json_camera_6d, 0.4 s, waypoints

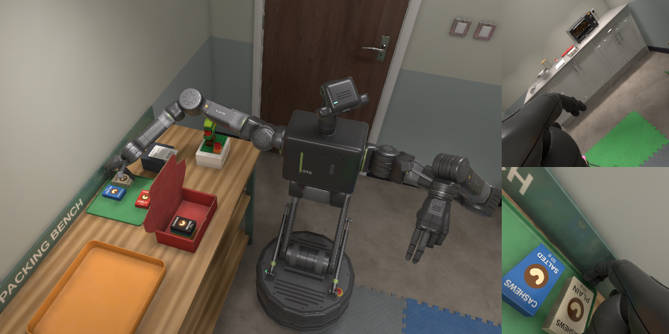R -562 39 1749, 3 55 83, -97 -18 16, 90, tips 15 -6 124, 24 100 125, 7 99 125, -10 40 67, -22 39 60. L 440 206 1073, -10 83 54, 45 -45 77, 96, tips 15 12 123, 24 -106 124, 6 -106 125, -10 -40 66, -21 -39 60. Base. Camera 1311, 2 -71 -70
{"right": {"position": [-0.562, 0.039, 1.749], "rotation": [-0.242, 0.812, -0.531, -0.970, -0.184, 0.161], "gripper": 0.090, "thumb": [0.015, -0.006, 0.124], "index": [0.024, 0.100, 0.125], "middle": [0.007, 0.099, 0.125], "ring": [-0.010, 0.040, 0.067], "little": [-0.022, 0.039, 0.060]}, "left": {"position": [0.440, 0.206, 1.073], "rotation": [-0.889, -0.320, 0.328, 0.447, -0.452, 0.772], "gripper": 0.096, "thumb": [0.015, 0.012, 0.123], "index": [0.024, -0.106, 0.124], "middle": [0.006, -0.106, 0.125], "ring": [-0.010, -0.040, 0.066], "little": [-0.021, -0.039, 0.060]}, "base": [0.000, 0.000, 0.000]}

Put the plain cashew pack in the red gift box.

{"right": {"position": [-0.563, 0.054, 1.762], "rotation": [-0.244, 0.809, -0.535, -0.969, -0.185, 0.163], "gripper": 0.080, "thumb": [0.015, -0.001, 0.124], "index": [0.024, 0.094, 0.125], "middle": [0.007, 0.094, 0.125], "ring": [-0.010, 0.040, 0.067], "little": [-0.021, 0.039, 0.060]}, "left": {"position": [0.440, 0.207, 1.073], "rotation": [-0.889, -0.320, 0.327, 0.447, -0.451, 0.773], "gripper": 0.096, "thumb": [0.015, 0.012, 0.123], "index": [0.023, -0.106, 0.124], "middle": [0.006, -0.106, 0.125], "ring": [-0.010, -0.040, 0.066], "little": [-0.021, -0.039, 0.060]}, "base": [0.000, 0.000, 0.000]}
